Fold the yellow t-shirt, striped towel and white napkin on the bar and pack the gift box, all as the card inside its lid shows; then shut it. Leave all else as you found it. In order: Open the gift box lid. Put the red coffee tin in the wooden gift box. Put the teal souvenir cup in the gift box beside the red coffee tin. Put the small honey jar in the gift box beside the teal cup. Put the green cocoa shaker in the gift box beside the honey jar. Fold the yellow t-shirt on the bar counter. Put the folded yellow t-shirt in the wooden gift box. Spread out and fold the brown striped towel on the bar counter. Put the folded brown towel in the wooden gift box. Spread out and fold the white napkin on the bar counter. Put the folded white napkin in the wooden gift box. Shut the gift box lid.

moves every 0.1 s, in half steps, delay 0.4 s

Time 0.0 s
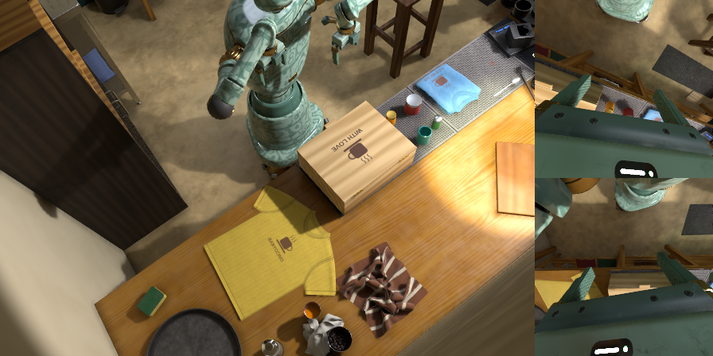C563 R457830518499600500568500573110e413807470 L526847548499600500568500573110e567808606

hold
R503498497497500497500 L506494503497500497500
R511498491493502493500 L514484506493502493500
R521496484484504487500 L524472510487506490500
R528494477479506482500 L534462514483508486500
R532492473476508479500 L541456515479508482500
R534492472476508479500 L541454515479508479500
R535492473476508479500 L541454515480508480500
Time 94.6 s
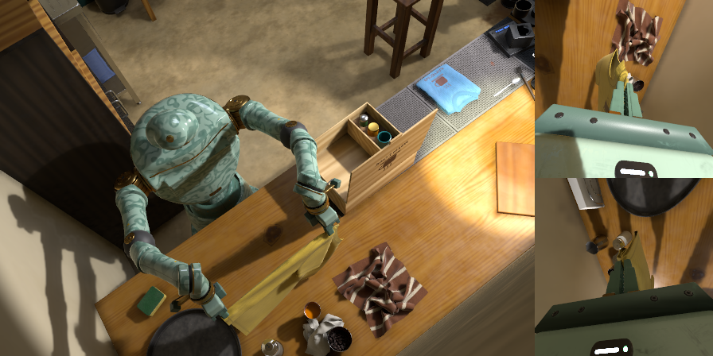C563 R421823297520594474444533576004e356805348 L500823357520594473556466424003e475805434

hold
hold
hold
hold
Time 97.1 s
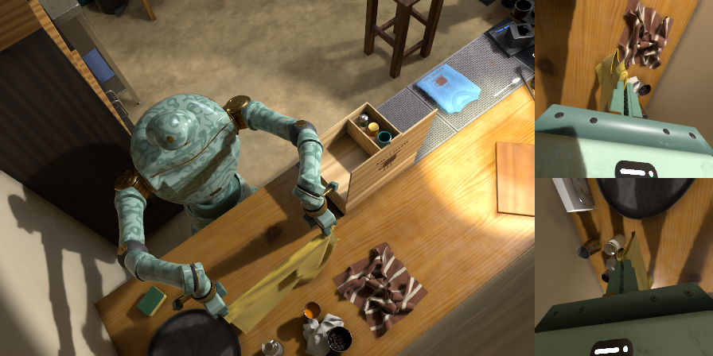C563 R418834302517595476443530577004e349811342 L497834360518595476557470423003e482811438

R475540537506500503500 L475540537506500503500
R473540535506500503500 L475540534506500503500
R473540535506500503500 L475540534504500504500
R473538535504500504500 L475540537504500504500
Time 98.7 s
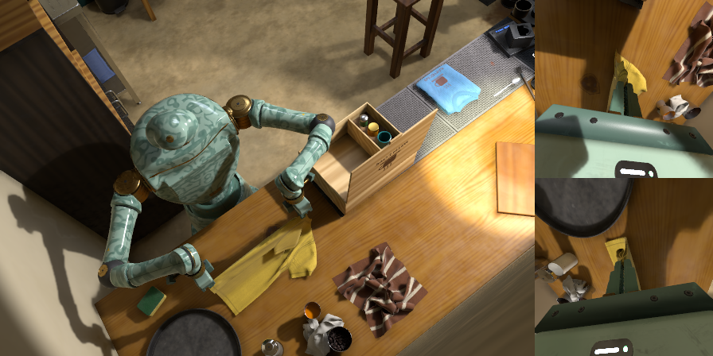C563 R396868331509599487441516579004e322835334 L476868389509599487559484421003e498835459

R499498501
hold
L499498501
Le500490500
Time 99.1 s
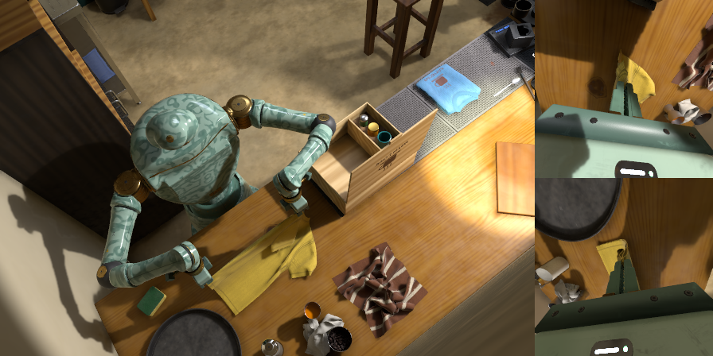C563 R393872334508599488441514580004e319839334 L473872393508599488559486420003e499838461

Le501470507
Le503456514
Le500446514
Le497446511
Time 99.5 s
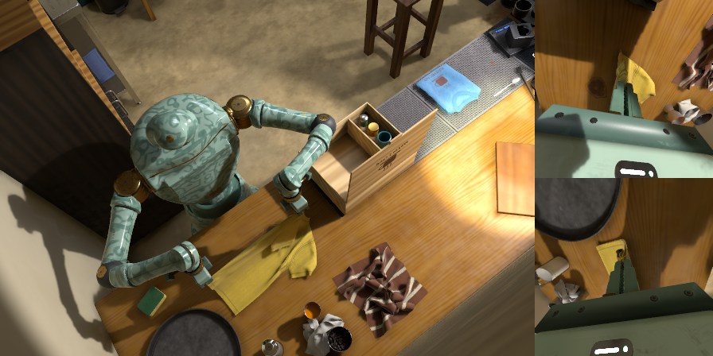C563 R393872334508599488441514580004e319839334 L473872393508599488559486420003e499838461

Le496446513
Le494450511
hold
hold
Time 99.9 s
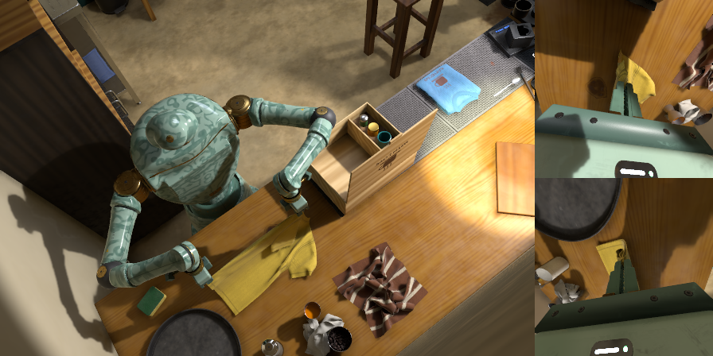C563 R393872334508599488441514580004e319839334 L473872393508599488559486420003e499830463

hold
hold
hold
hold
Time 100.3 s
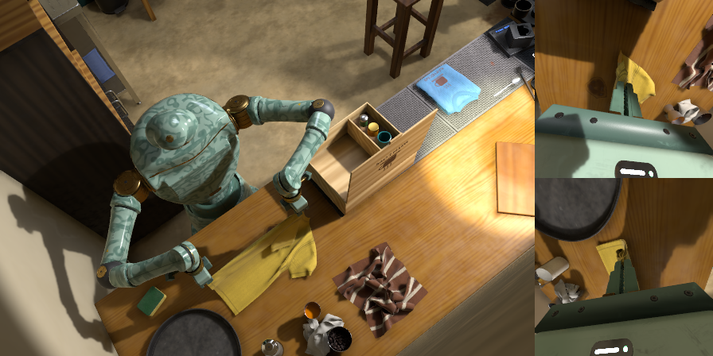C563 R393872334508599488441514580004e319839334 L473872393508599488559486420003e498821465

hold
R496506507501500501500 L496506507
R490514513 L492514514503500500500
R485524521503498503500 L486524523
R480530526504498501500 L480530528503500503500
R479534530504500501500 L479532530503500503500
R477534531503500503500 L479532530504498501500
R477534531503500503500 L480534531504498501500
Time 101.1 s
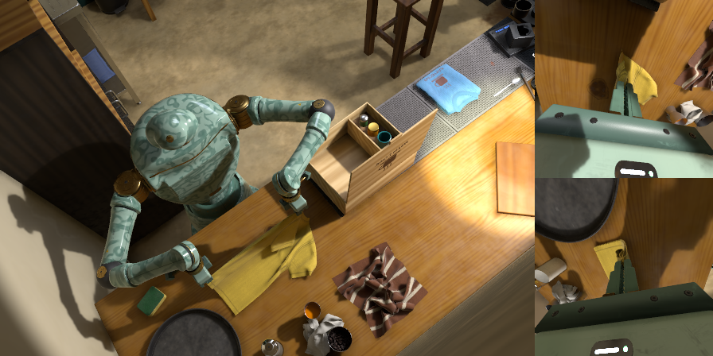C563 R392874336508599489441513580004e319839334 L472874394508599489559487420003e499822465

R477534528503500503500 L480534531503500503500
R477534528504500504500 L479534530503500503500
R479534530 L479534530504500501500
R479534530504500501500 L477534531506500503500
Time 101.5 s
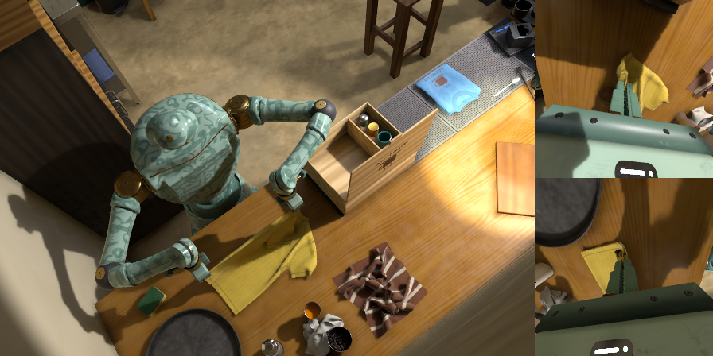C563 R388881342506599491440511580004e315844335 L467881400507599491559489420003e500826467

R479534530504500501500 L479532533
R477534531504500504500 L480534531503500503500e501512507
R477534531 L479534530503500503500
R477534528503500503500 L479534530506500503500
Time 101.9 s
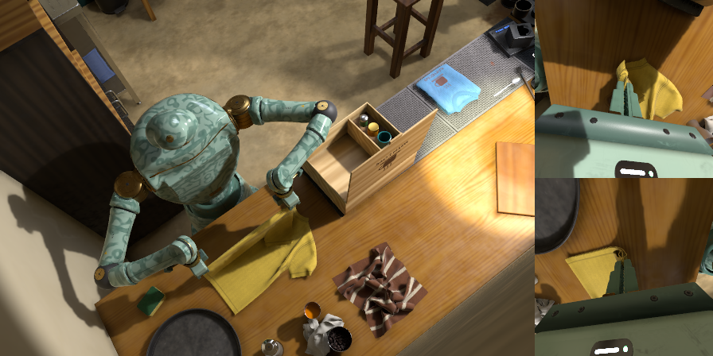C563 R383888348504600494440508580004e312848336 L463889406505600494560492420003e501830469

R477532528504500501500 L479532530
R479532530506500503500 L480532531503500503500
R479534530 L479534533503500503500
R477532531503500503500 L479532533504500501500
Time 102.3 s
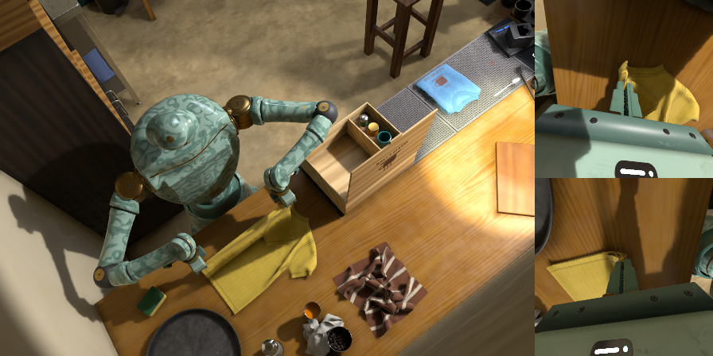C563 R379896354503600496440505580004e309853338 L459896413503600496560495420003e501833471

R477528531503500503500 L477528531504500501500
R480522526 L480522526
R486516520501500501500 L486516520501500501500
R492508511 L493510510501500501500
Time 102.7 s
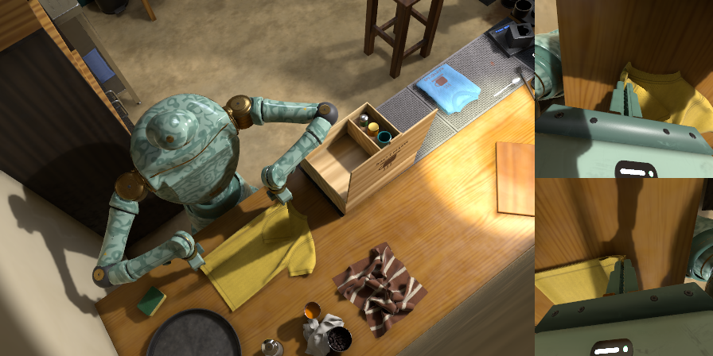C563 R374903360501600499440502580004e305857339 L454903419501600498560498420003e502837472

hold
L500500503
hold
hold
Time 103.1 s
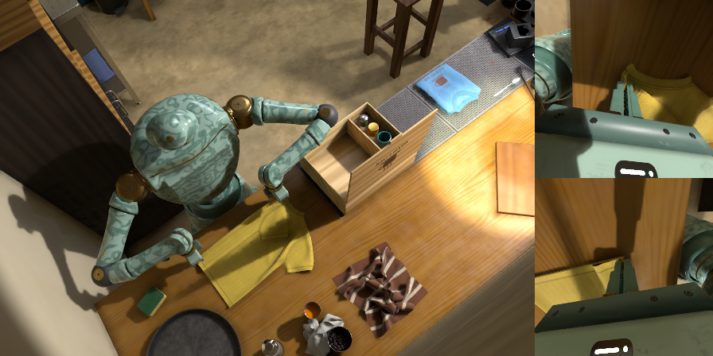C563 R371907365500600500440500580004e302859341 L451907424501600500560499420003e502840473

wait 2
R494500506501500501514 L496498507500500500515
R490500513501500501526 L490496513500500500527
R490496513500500500500 L489494514
R493488510 L493488510
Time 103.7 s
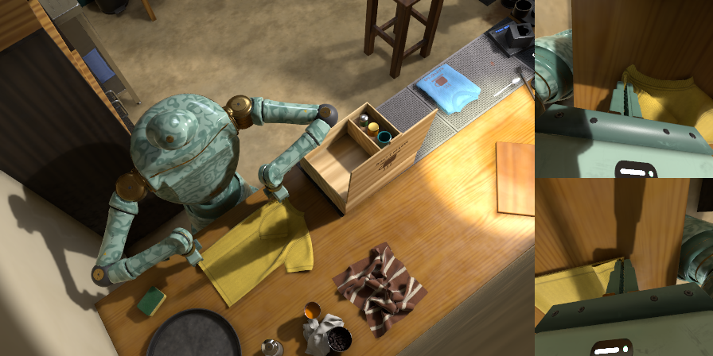C563 R371907365500600500440500580004e302860341 L451907424500600500560500420003e502841473

R497466506 L497468506
R497452503 L497452503
R499462501 L499462501
hold
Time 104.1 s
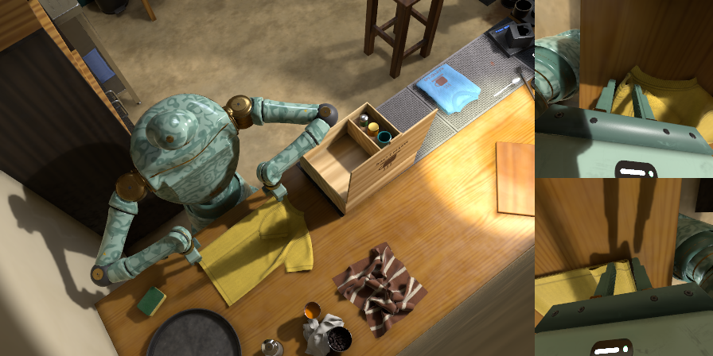C563 R369907367500600500440500580030e302860341 L449907426500600500560500420030e502841473

hold
hold
hold
hold
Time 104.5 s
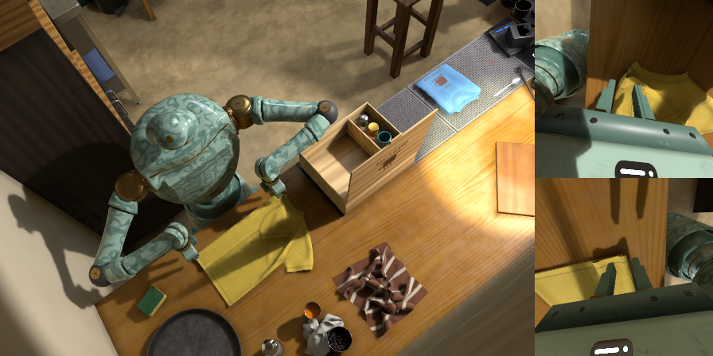C563 R369900367500600500440500580030e302856340 L449899426500600500560500420030e502837474

R504482496500500500503 L503484494499500501500
R507464490501500499507 L504464487497500503506
R511442483501500496500 L507442479499500504500e499466501
R514428477503500494503 L508428472497500506510e497462500
R517422472503500494500 L511424466496500504500e497460500
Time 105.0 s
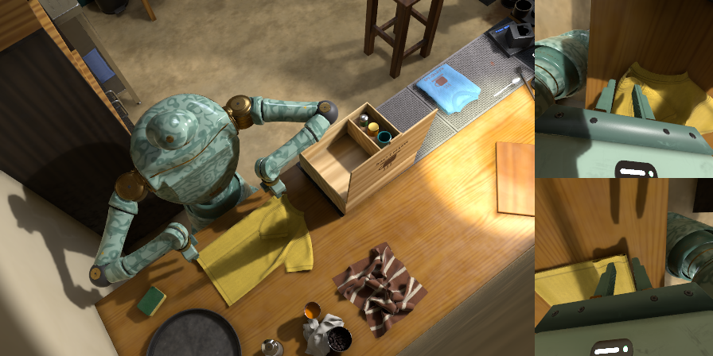C563 R369900367500600501440499580030e302856340 L449899426500600500560500420030e502837474

R521428467504500496500 L515428465496500504500
R528432460504500496500 L522432455497500506500
R534440452 L528440449497500506500
R537444446501500496500 L531444443
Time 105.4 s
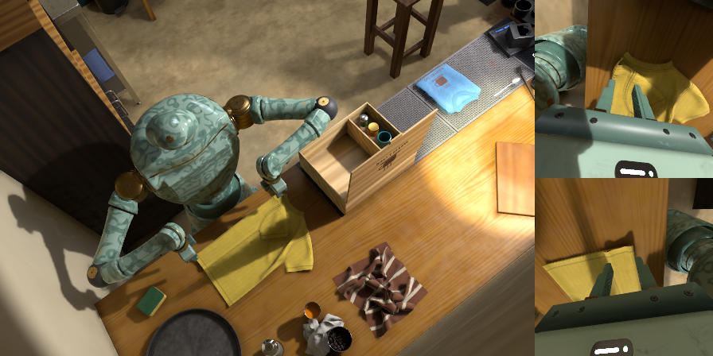C563 R372887363503600502440500580040e304851339 L450887421497600498560500420030e502831475

R535444445503500494500 L532446442497500503500
R534444446503500494500 L532444442496500504500
R535444448501500496500 L531444443496500504500
R538444448501500496500 L531442443496500504500
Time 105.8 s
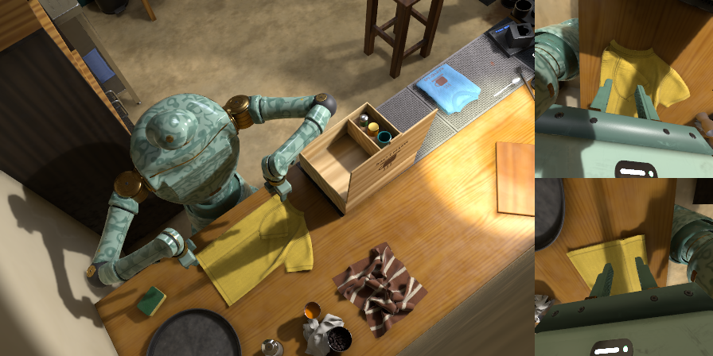C563 R378873354505600505440499580040e308844337 L456873411493600496559501420040e501825473

R535446448501500496500 L531446446
R528456457501500496500 L524456456496500501500
R521466470 L517468469
R510482484500500497500 L510482484
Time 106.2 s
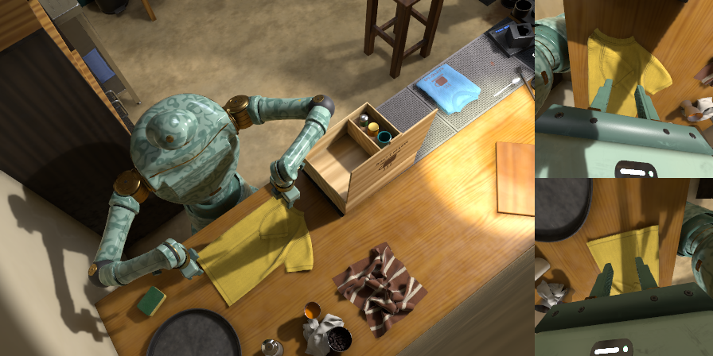C563 R386862342508599507440499580040e313836335 L463862399490599494559501420040e499820468

hold
hold
hold
hold
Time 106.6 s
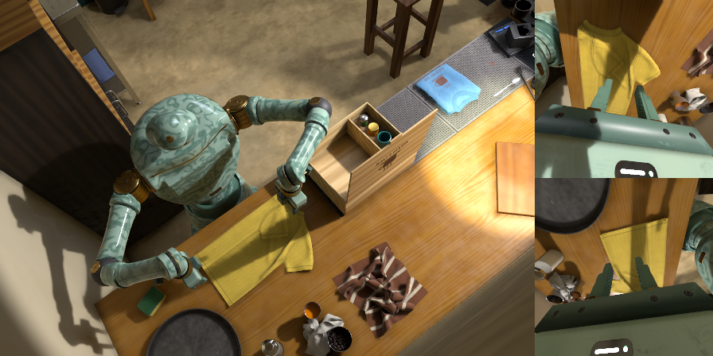C563 R392853334510599509440499580040e319830335 L468853391489599492559500419040e496815462

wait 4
R503510500499500501500 L501512490
R507526496 L504526479501500499500
R514544489497502503500 L506544463503500497500
R517554486496502504500 L507554453503500494497
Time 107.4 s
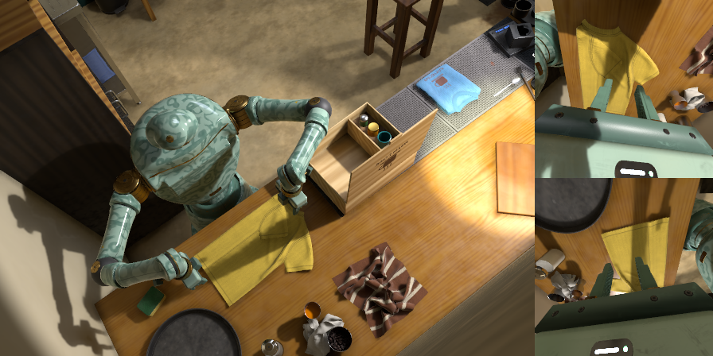C563 R391853334511599509440500580040e319829335 L468853391489599492559500419040e496814462

R517558486496500504500 L508560449503500494500
R517558486496500504497 L508560449503500494500
R518560484496500504500 L508560449
R518560484496500504500 L510560448501500496500
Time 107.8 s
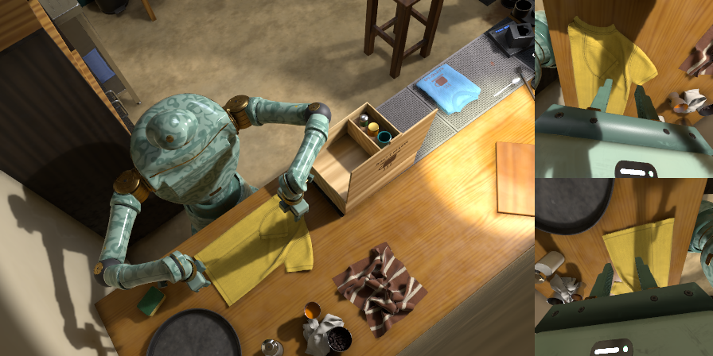C563 R393860332509599507441500581040e321832334 L469860385490599493559500419040e495816458

R517560486496500504500 L510562448503500494500
R517558486496500504500 L507560448503500494500
R517560486497500503500 L507558448503500494500
R517560486497500503500 L508558449503498494497
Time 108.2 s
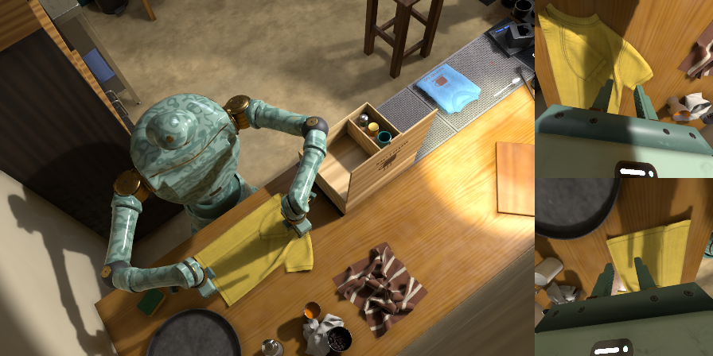C563 R397873329506600504441500581037e324837334 L471873374493600496559501419037e492822448

R517558486496502504500 L510560448
R517560486496502504500 L510562450500500494500
R513566490497500503500 L506566466
R504572496 L501570484500500497500
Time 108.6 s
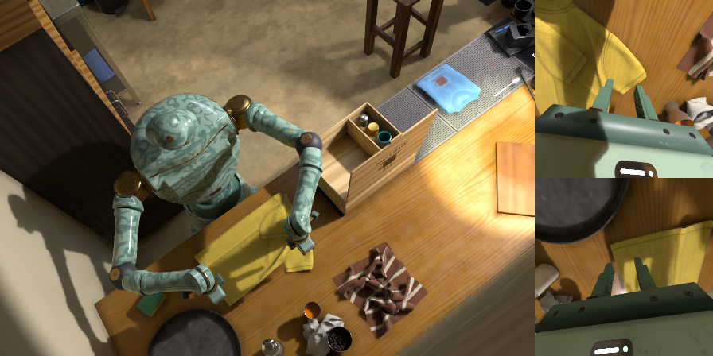C563 R401886326503600502441500580037e328843334 L473886363497600499559501419035e486828437

R500560500 L500562494
R500544500 L500546500
R500522500 L500522500
hold
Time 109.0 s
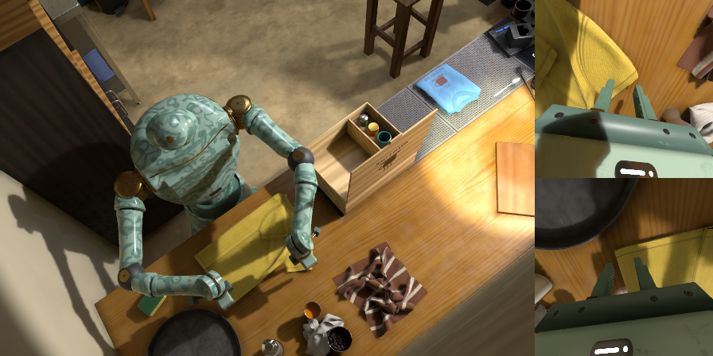C563 R404899324500600500441500581037e332849335 L475900355499600500559501420034e478835427

L499498501
hold
hold
R499500501 L500500500
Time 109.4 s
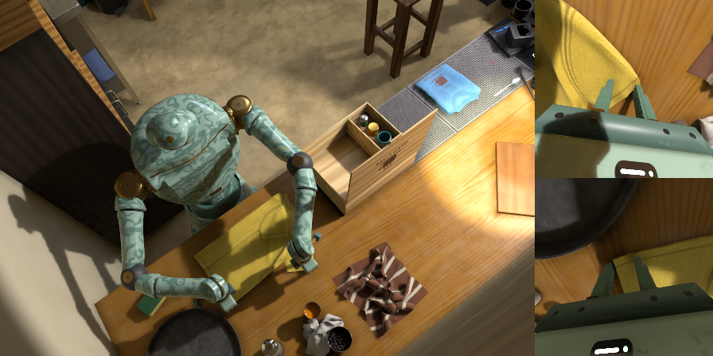C563 R404908323500600500441500581037e332855336 L475908354500600500560500420034e477841426

R499510501 L500510500
R500518500 L499518501
R501516501 L499516501
R501508501 L500508500
R500506500
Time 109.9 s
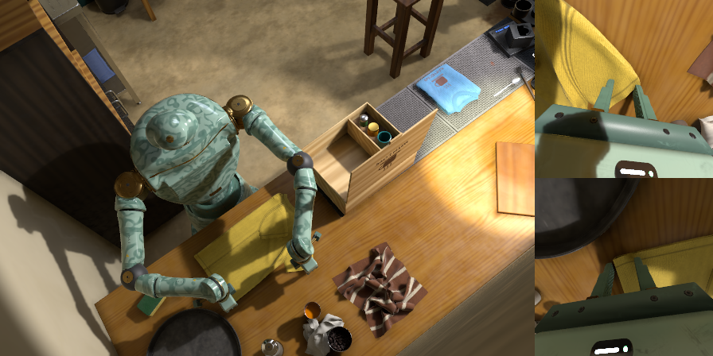C563 R404907324500600500441500581037e332855336 L475908354500600500560500420034e477841426

R500506500500500500493 L499506501500500500495
R497506503 L499506504
R497506506500500500488 L497506506500500500490
R496504507 L497504506
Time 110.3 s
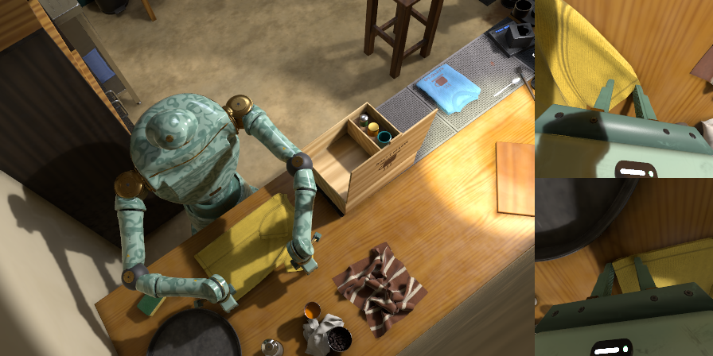C563 R404910324500600500441500581036e332857337 L475910354500600500560500420034e477843426

R496504507500500500494 L496504507500500500493
R496504507 L494506509
R494506506500500500491 L494504509501500501491
R492504509500500500491 L493504510501500501491
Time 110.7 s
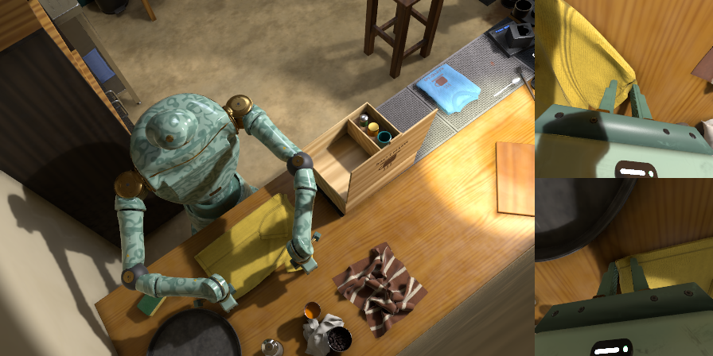C563 R404910324500600500441500581023e332857336 L474910355500600500560500420024e477843426

R490504510 L492504511500500500495
R493506510
R497506506500500500495 L497506506
hold
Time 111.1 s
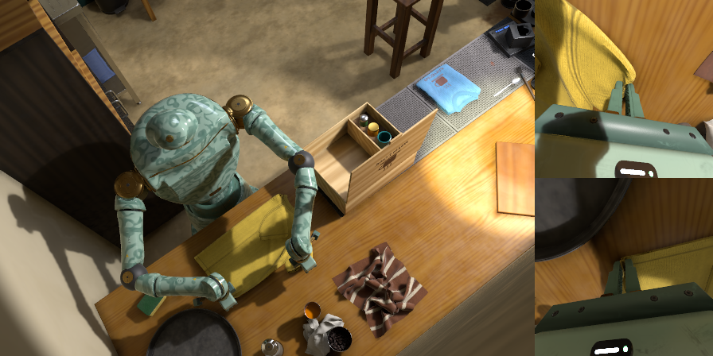C563 R403910325500600500441500580007e331857336 L473910356500600500560500420007e478842427

R499504501
hold
hold
R499502501 L497496503
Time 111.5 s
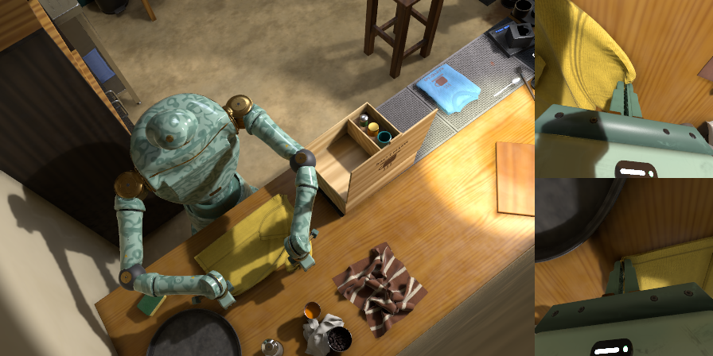C563 R402910327500600499441501580005e330857336 L473910358500600499559499420003e480842428

R497498503 L496486504
R499492504501500501500 L494470509503500500500
R497486506 L493458510
R496482507 L490456516
R493484507 L486460520
R493484507 L483462523
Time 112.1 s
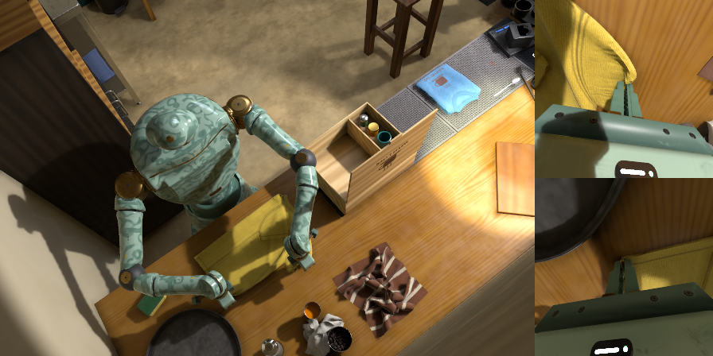C563 R402910327500600499441501580005e329857336 L472909358500600500560500420003e480842429

R494486509 L482464524
R493486510 L480468528
R492488511 L479470530
R492490511 L477474531
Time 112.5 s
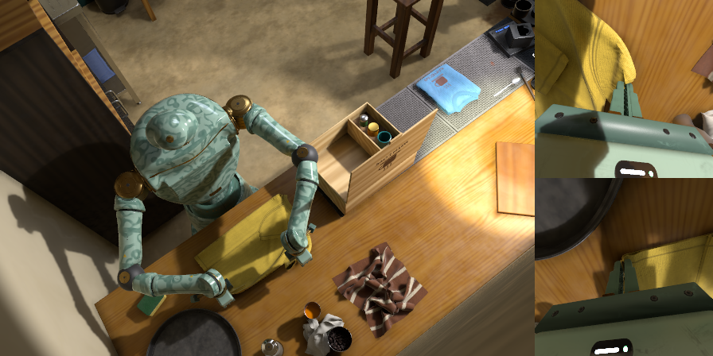C563 R401907328500600500441500580005e329855336 L470900361500600501559500420003e482836431

R492490511 L476478533
R492490511 L476480535
R492492511 L475482537
R492494514 L475486537
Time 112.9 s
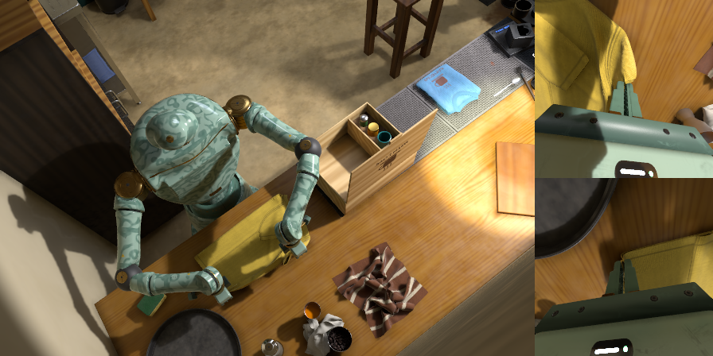C563 R400904330500600500441500580005e327854336 L466893366500600500559500420003e485832435

R492494514 L473490538
R490494513 L473492538
R490496513 L473492538
R490498513 L472496537
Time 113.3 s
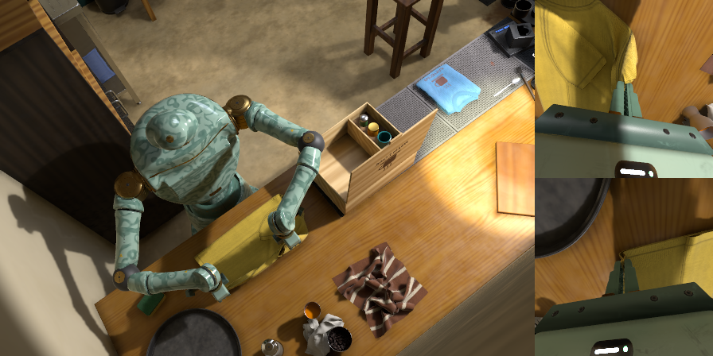C563 R398903332500600500441500580005e325853336 L461889373500600500559500420003e488830439

R490498513 L472500537
R490498513 L473504538
R492500514 L475506537
R492502514 L473510538
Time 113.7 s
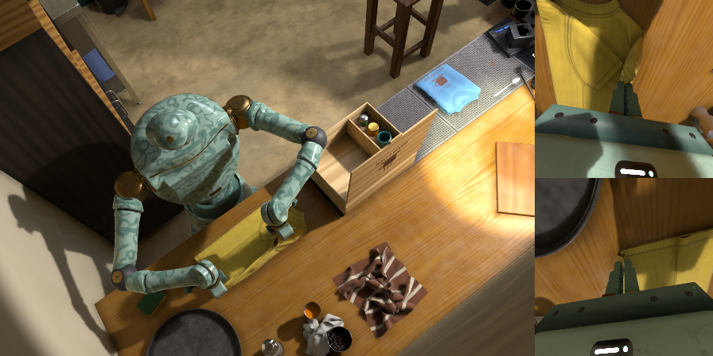C563 R396902334500600500441500580005e324853336 L456887380500600500559500420003e491829443

R490504513 L475512537
R490504513 L475518537
R492504511 L476522533
R493506510 L477524531
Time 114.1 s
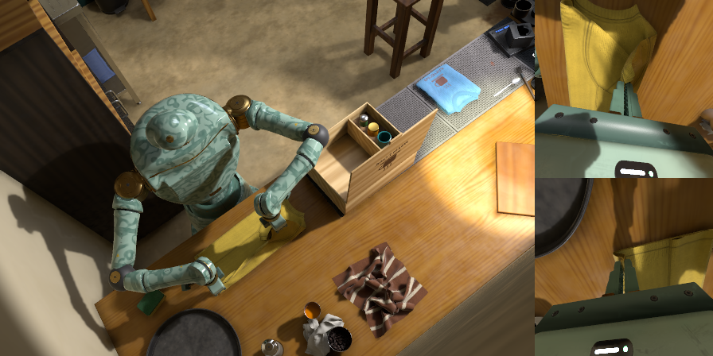C563 R394902337500600500441500580005e322854336 L450888388500600500559500420003e492830446

R493508510 L479528530
R493510510 L482532527
R494512509 L483536523
R496512507 L487538518
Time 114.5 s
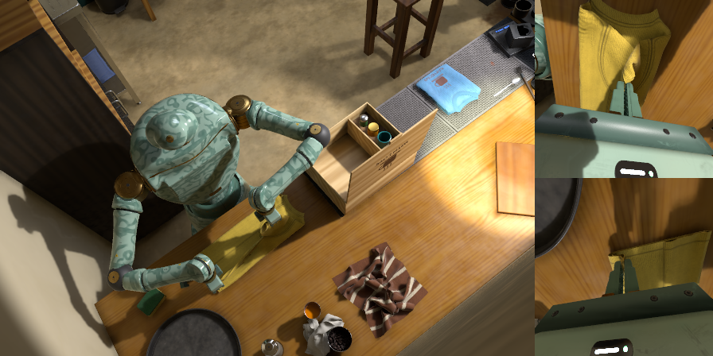C563 R392903339500600500441500580005e320854336 L445892395500600501559500420003e494832448

R496512504 L490540513
R497512503 L494534509
R499508501 L494524506
R499504501 L497512503
